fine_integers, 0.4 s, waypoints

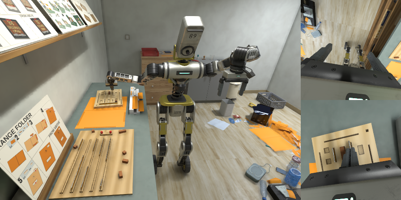R -301 -594 914, -49 -6 -87, -11 99 0, 3. L 464 155 1226, 0 0 -100, 0 -100 0, 110. Base. Camera 1208 -337 1603, -87 7 -48, 8 100 2
-30120,-59390,91427,1484,-26192,433,256,46409,15523,122602,31408,25,-3,11000,0,0,0

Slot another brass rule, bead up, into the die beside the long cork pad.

-30099,-59395,91235,1509,-26177,395,0,46403,15536,122607,31409,26,-3,11000,3,-2,0
